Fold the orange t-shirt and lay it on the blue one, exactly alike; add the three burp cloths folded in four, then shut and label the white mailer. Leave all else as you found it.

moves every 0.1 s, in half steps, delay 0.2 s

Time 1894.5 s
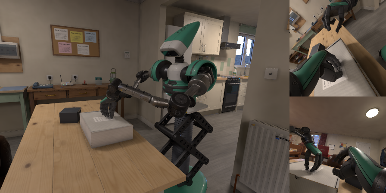C512 R445562514470546416446420475023t515528625i524565626m507566625r490540566l479540560e491534638 L449578474499600500552501415018t515469624i521436625m504436625r487435622l472434609e538548433

Lt500518499
L501506498t500511500m500496501
Lt499504501
Lt499492501i500502500m500499500
Lt500485500i500504500m500501500
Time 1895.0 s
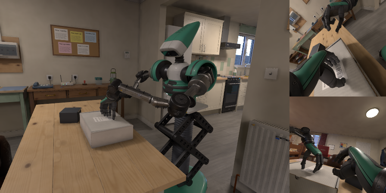C512 R445562514470546416446420475023t515528625i524565626m507566625r490540566l479540560e491534638 L449578474498600501552502415055t516493623i521423625m504425625r487422622l472421609e538549433

Lt500483499i499505500
Lt500486499
Lt500489499m500502500r500507500l500507500
Lt500500501i500496501m500497501r501500500l500499500
Lt500504501i501495501r500499500
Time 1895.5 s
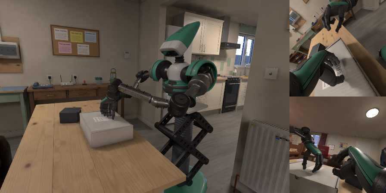C512 R445562514470546416446420475023t515528625i524565626m507566625r490540566l479540560e491534638 L449578474499600500552501415040t515481624i521427625m504426624r487422622l472421609e538549433

Li501494501l500496500
Lt499505501i501495500
Lt499505501i500496500
Lt499506501
Li500501500
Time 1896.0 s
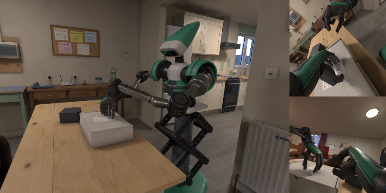C512 R445562514470546416446420475023t515528625i524565626m507566625r490540566l479540560e491534638 L448578474498600501552501415044t515481624i521422626m504423625r487423622l472420609e538549433

Li500502500
Lt500506501
Lt500506500
hold
Lt499507500
L502510497
hold
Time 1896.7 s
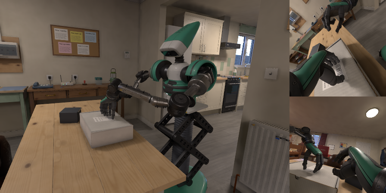C512 R445562514470546416446420475023t515528625i524565626m507566625r490540566l479540560e491534638 L448578474499600500552501415046t515483624i521422626m504423625r487423622l472420609e538548433

L502512497
hold
L499512495
L497512493t500504500
L495512492t499504500
L493512489
L491512488
L488512488t496503500
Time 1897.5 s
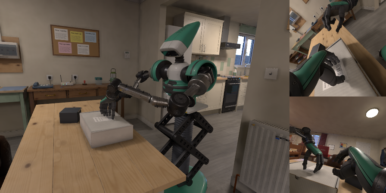C512 R446562514470546416446420475023t515528625i524565626m507566625r490540566l479540560e491534638 L448578474499600500552501415047t517485624i521422626m504423625r487423622l472420609e537548434

L487512487
L487512487t495501500
L486512489i499501499
L484512488t494499500
L485512486
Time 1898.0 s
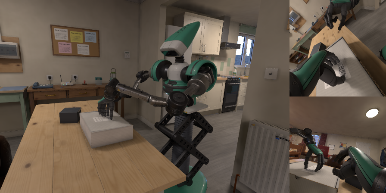C512 R446562514470546416446420475023t515528625i524565626m507566625r490540566l479540560e491534638 L445578472499600501552501415049t517487624i521422626m504423625r487423622l472420609e536547435

L486512489t494498500
L487512490t494498500
L489512491t494497501i501499501
L489512491t494497500
L491512492t494497500
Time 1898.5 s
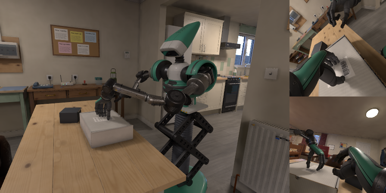C512 R446562514470546416446420475023t515528625i524565626m507566625r490540566l479540560e491534638 L442578471499600500552501415048t516486624i520423625m504423625r487423622l472420609e533546437

hold
Lt494497499
hold
Lt497498499
L498514496t498498500
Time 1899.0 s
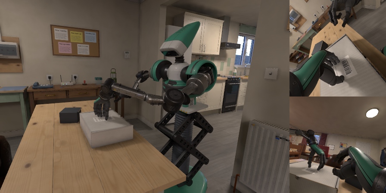C512 R446562514470546416446420475023t515528625i524565626m507566625r490540566l479540560e491534638 L441578470499600500552501415046t513484625i521422626m504423625r487423622l472420609e532545437

L494512494t499498500
L491512492t500498500
L486512492i499501500
L485512491
L483512490
